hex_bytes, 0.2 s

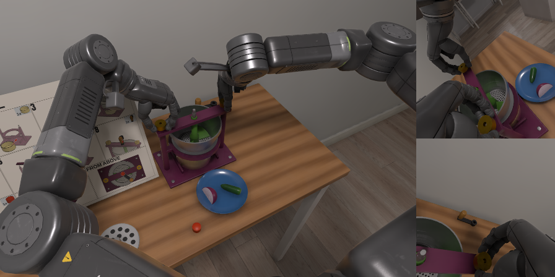R 57 480 554, 1 100 -1, -8 1 100, 19, tips 13 31 124, 23 66 125, 6 64 124, -11 43 56, -22 42 51. L -102 480 468, 0 100 0, -92 0 -39, 19, tips 17 -30 124, 24 -62 125, 6 -65 125, -10 -42 57, -22 -42 51. Base. Camera 666, 2 75 67, 100 -2 0

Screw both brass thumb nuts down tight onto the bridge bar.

800800800800800800F377FE80D807800800800800800800800800800800800800800800800800800800F43800800800800800800800800800800800800800800800800800800
